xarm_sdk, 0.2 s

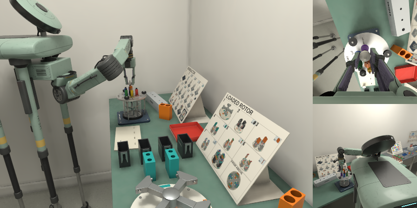R 518 243 233, 1 0 -100, 99 12 1, 28. Base. Camera 910 -1120 624, -15 92 -36, 99 15 -3
arm.set_servo_cartesian([517.6, 243.0, 233.0, 179.6, 0.0, 97.1])
arm.set_gripper_position(196)
base.move(0.0, 0.0, 0.0)

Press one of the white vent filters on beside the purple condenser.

arm.set_servo_cartesian([517.6, 243.0, 219.5, 180.1, 0.2, 97.2])
arm.set_gripper_position(141)
base.move(-0.1, -0.1, 0.0)
